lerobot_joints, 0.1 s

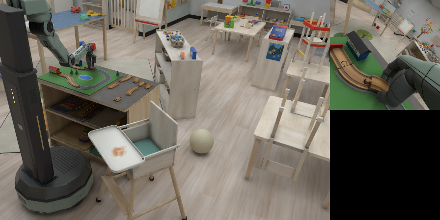R joints -26 34 62 5 -59 -8, 713 346 38, 0 1 -100, 84 54 0, 35, tips 19 27 148, 31 81 150, 8 81 150, -13 52 68. Torso joints 634. Base. Camera -897 -1673 1095, 70 49 -51, 60 -79 7
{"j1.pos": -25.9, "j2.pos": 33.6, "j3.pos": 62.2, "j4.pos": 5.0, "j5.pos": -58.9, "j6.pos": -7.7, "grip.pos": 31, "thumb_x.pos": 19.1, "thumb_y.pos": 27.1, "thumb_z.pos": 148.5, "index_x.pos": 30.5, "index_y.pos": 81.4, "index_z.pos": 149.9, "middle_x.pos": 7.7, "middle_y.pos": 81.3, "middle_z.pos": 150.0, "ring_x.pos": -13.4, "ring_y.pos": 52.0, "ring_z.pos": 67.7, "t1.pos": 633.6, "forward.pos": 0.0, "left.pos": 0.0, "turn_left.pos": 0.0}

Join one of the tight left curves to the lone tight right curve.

{"j1.pos": -25.9, "j2.pos": 33.3, "j3.pos": 62.5, "j4.pos": 5.0, "j5.pos": -58.9, "j6.pos": -7.7, "grip.pos": 18, "thumb_x.pos": 20.0, "thumb_y.pos": 37.2, "thumb_z.pos": 146.5, "index_x.pos": 30.4, "index_y.pos": 76.9, "index_z.pos": 149.0, "middle_x.pos": 8.4, "middle_y.pos": 76.8, "middle_z.pos": 148.2, "ring_x.pos": -13.3, "ring_y.pos": 51.3, "ring_z.pos": 67.7, "t1.pos": 633.6, "forward.pos": 0.0, "left.pos": 0.0, "turn_left.pos": 0.0}
